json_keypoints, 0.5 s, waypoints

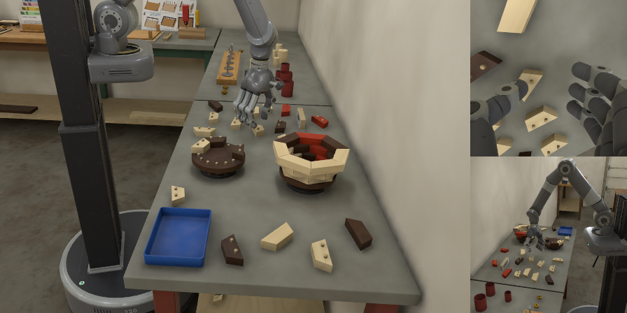R 500 -167 87, -1 0 -100, -88 -48 1, 55, tips 0 -40 176, 30 38 178, 0 38 178, -30 39 179. Base. Camera 153 -1326 610, 20 85 -49, 98 -22 3
{"arm": {"points": [501.4, -167.5, 207.3, 533.1, -149.3, 87.0, 467.3, -184.9, 87.6], "thumb": [0.0, -40.1, 175.6], "index": [30.3, 38.4, 178.2], "middle": [0.0, 38.1, 178.0], "ring": [-30.3, 39.0, 178.6]}, "base": [0.0, 0.0, 0.000]}

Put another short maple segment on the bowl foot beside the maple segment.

{"arm": {"points": [524.6, -122.6, 191.3, 562.0, -124.0, 71.3, 486.9, -121.2, 71.4], "thumb": [0.0, -40.6, 175.5], "index": [30.3, 39.1, 178.1], "middle": [0.0, 38.7, 177.9], "ring": [-30.3, 39.1, 178.5]}}
